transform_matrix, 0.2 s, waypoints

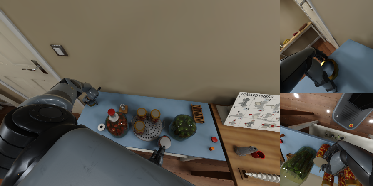R 262 -56 141, 98 -14 -11, -11 1 -99, 16, tips 16 30 123, 25 63 125, 6 63 125, -13 40 67. L 380 658 18, 1 0 -100, 21 -98 0, 90, tips 17 7 123, 28 -100 125, 6 -100 125, -13 -40 66. Base. Head 25 53. Camera 117 31 834, 55 25 -80, 42 -91 0
right matrix: -0.137 -0.111 0.984 0.262 -0.991 0.008 -0.137 -0.056 0.008 -0.994 -0.111 0.141; gripper: 0.016; thumb: 0.016 0.030 0.123; index: 0.025 0.063 0.125; middle: 0.006 0.063 0.125; ring: -0.013 0.040 0.067
left matrix: 0.977 0.212 0.008 0.380 0.212 -0.977 0.003 0.658 0.008 -0.002 -1.000 0.018; gripper: 0.090; thumb: 0.017 0.007 0.123; index: 0.028 -0.100 0.125; middle: 0.006 -0.100 0.125; ring: -0.013 -0.040 0.066
base: 0.000 0.000 0.000
head: 0.435 0.926

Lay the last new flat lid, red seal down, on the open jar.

right matrix: -0.136 -0.111 0.984 0.264 -0.991 0.007 -0.136 -0.056 0.008 -0.994 -0.110 0.143; gripper: 0.017; thumb: 0.017 0.030 0.123; ring: -0.013 0.041 0.066
left thumb: 0.017 0.007 0.124; ring: -0.013 -0.041 0.066
